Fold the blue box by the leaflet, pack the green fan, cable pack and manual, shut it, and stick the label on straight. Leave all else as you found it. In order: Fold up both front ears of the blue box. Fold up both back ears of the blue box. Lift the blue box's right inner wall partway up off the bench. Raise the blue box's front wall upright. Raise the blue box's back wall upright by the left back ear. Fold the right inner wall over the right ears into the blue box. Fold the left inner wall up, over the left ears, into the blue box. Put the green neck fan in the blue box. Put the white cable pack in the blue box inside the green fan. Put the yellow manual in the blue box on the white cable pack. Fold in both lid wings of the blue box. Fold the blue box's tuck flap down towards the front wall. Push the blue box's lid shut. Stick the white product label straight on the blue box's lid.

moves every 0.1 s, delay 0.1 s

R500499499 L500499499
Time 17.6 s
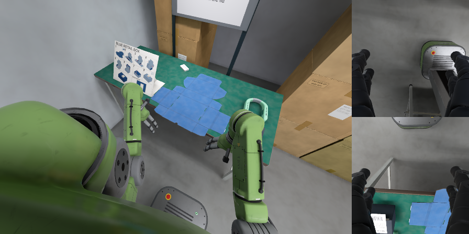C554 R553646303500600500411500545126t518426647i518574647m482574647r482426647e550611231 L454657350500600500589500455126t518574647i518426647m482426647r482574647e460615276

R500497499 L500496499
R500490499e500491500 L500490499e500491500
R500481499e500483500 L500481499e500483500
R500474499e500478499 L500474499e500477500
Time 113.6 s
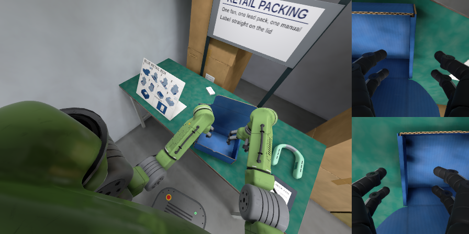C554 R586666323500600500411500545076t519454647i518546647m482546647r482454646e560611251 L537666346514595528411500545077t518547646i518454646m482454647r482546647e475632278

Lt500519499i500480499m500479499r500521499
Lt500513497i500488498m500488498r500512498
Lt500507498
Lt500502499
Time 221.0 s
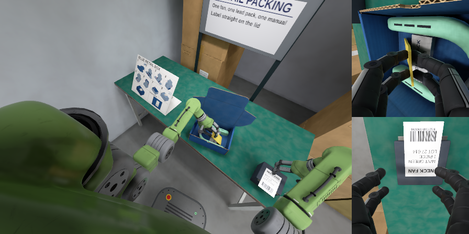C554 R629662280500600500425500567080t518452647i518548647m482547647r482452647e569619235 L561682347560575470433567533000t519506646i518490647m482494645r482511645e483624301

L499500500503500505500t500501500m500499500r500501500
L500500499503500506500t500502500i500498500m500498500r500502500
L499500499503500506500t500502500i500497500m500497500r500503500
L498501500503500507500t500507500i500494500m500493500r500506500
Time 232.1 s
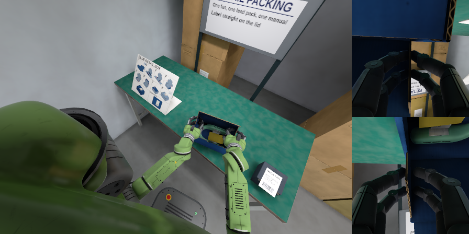C554 R580657334538553576411499546014t518485646i518515646m482514646r482486646e548638211 L534664362541524588409502542000t519505645i518493645m482494646r482506646e450641256

Rt500483500i500520500m500519500r500481500
Rt500485501i500520500m500519501r500482501
Rt500485501i500520500m500520500r500482500
Rt500483500i500519500m500519500r500481500
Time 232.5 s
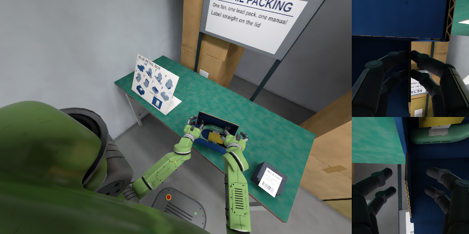C554 R580657334538553576411499546060t518461646i518537647m482536647r482463646e548638211 L533664362541524588409501542000t519505645i518493645m482494646r482506645e450641256

Rt500482500i500519500m500519500r500481500
Rt500485500i500519500m500519500r500481500
Rt500482500i500519500m500519500r500481500
Rt500486500i500514500m500515500r500486500
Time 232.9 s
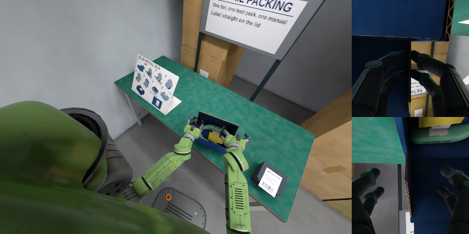C554 R580656334538553576411499546104t518440647i518560647m482559647r482440647e548638211 L533664362541524588409501542000t519505645i518493645m482494646r482506645e450641256

Rt500489500
Ri500502500m500503500r500497500
Rt500499500
Rt500501500
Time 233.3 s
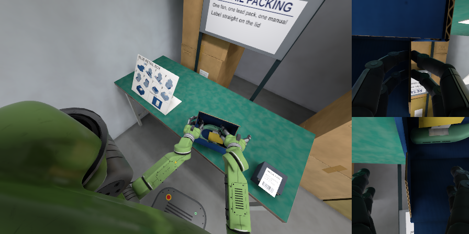C554 R580656334538553576411499546126t518425647i518574647m482574647r482426647e548638211 L533664362541524588409501542000t519505645i518493645m482494646r482506645e450641256

Lt500470480m500543463
hold
R499499498
R497496494
R494491487
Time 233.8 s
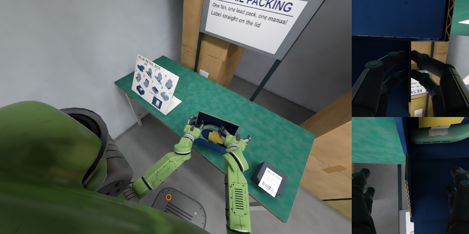C554 R579656334538553576411499546126t518426647i518574647m482574647r482426647e548638211 L533664362541524588409501542000t519505645i518493645m482494646r482506645e450641256

R489485477
R482478470499500501500
R474474467495499502500
R468472468491499503500
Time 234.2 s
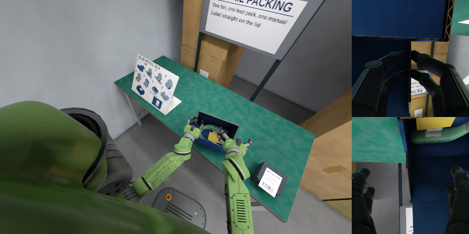C554 R574649324538554575411498546126t518426647i518574647m482574647r482426647e548636203 L533664362541524588409501542000t519505645i518493645m482494646r482506645e450641256

R465472471488499505500
R470470480486499508500
R483467494485498511500
R495464508485498513500
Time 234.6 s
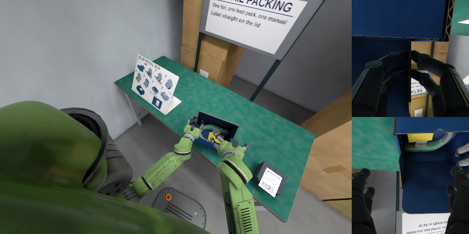C554 R561638314531569566411498545126t518426647i518574647m482574647r482426647e552631203 L533664362541524588409501542000t519505645i518493645m482494646r482506645e450641256

R502461517485499513500
R507463522486499511500
R512470524490499507500e502471553
R512480522494499504500e504481539
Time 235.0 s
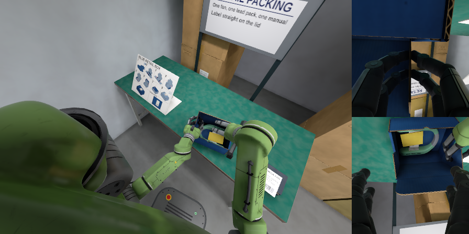C554 R561626319519583552411493544126t518426647i518574647m482574647r482426647e549621226 L533664362541524588409501542000t519505645i518493645m482494646r482506645e451641256

R507490512 Le500501500
hold
hold
hold
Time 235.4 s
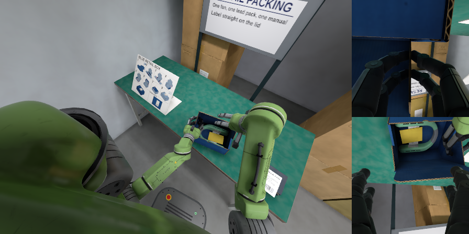C554 R564621325515586548410492544126t518426647i518574647m482574647r482426647e550616236 L533664362541524588409501542000t519505645i518493645m482494646r482506645e450641256

R502507507499500501500
R505514514497500502500
R504519511496500502500
R500521502496500502500
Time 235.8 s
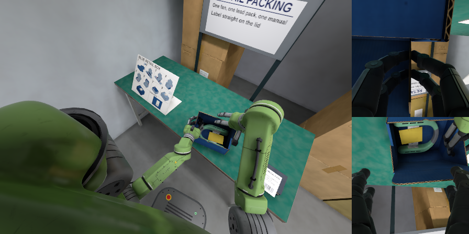C554 R565623328514588546411491544126t518426647i518574647m482574647r482426647e551616239 L533664362541524588409501542000t519505645i518493645m482494646r482506645e451641256

R496520490497500502500
R492519483497500501500 Lt500471481m500543462
R492522482497500501500
R493526485m500499500
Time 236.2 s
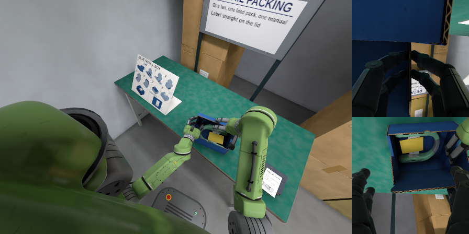C554 R564632325512590542411491545126t518426647i518574647m482575647r482426647e550619236 L533665362541524588409501542000t519505646i518493646m482494646r482506645e450641256

R495529489
R497531494500499499500
R499531499501499498500m500497501
R501528502502500497500m500496502
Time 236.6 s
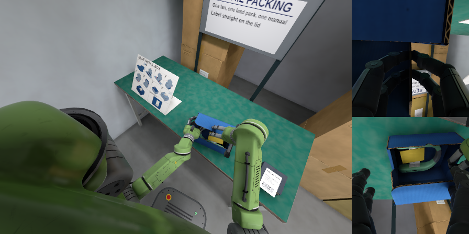C554 R562644322511590542411490545126t518426647i518574647m482577645r482426647e550624229 L533665362541523588409501542000t519506646i518494646m482494645r482506645e450641256

R501518502
Rm500495502
Rm500494502
hold
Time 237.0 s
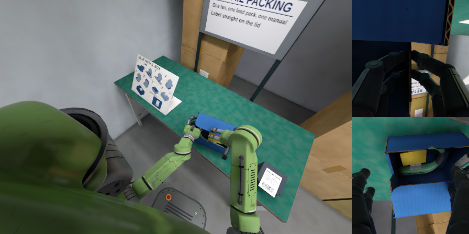C554 R563650322512589544411490545126t518426647i518574647m482576646r482426647e549627226 L533665362541524588409501542000t519505646i518494645m482494646r482506645e450641256

Rm500494502 Lt500477487i500534477m500535475r500466477
Lt500492496i500513494m500514493r500487494
Lt500501500i500499500m500500501r500500501
Rm500494503 Lt500501500m500499500r500501500
Lt500501500i500498500m500499500r500501500
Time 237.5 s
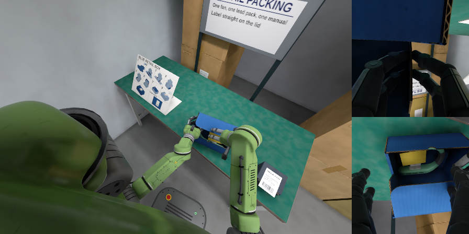C554 R563650323512589544411490544126t518426647i518574647m482575646r482426647e549627226 L533665362541524588409501542000t519508646i518492646m482492647r482507647e451641256

Lt500501499i500498500m500499499r500501499
Lt500505499i500494500m500495499r500505499
Rm500494502 Lt500512499i500489500m500488499r500513499
Lt500519499i500484500m500483500r500520499
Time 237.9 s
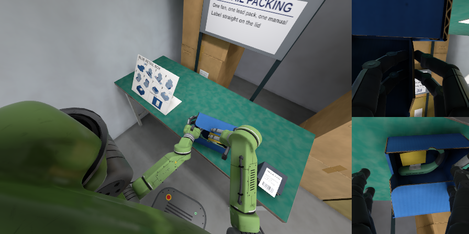C554 R563650322512589543411491544126t518426647i518574647m482575647r482426647e550627226 L534664362541523588409501542008t519513646i518489646m482490646r482511646e451641256

Rm500494502 Lt500520500i500481501m500481501r500521501
Rm500494502 Lt500518501i500480501m500480501r500519501
Lt500516501i500480501m500480501r500517501
Lt500516501i500480500m500480500r500517500
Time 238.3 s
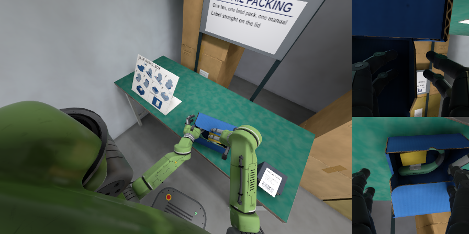C554 R563650322512589543411491544126t518426647i518574647m482574647r482426647e550627226 L533664362541524588409501542051t519535646i518468647m482468647r482534647e451641256

Rm500494502 Lt500517500i500480500m500481500r500519500
Lt500518500i500480500m500481500r500519500
Lt500518500i500481500m500481500r500519500
Rm500494502 Lt500515500i500481499m500481499r500519499
